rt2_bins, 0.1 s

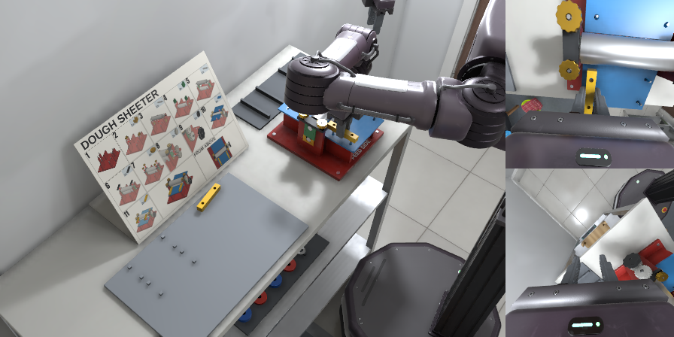R 445 -323 186, 1 1 -100, -65 76 0, 36. L 372 36 114, 0 0 -100, -17 -99 0, 15. Base. Camera 67 1038 1206, 32 -55 -77, -87 -50 0

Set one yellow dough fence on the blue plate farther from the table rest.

0 128 128 128 128 128 128 171 128 128 127 128 128 128 255 128 128 128
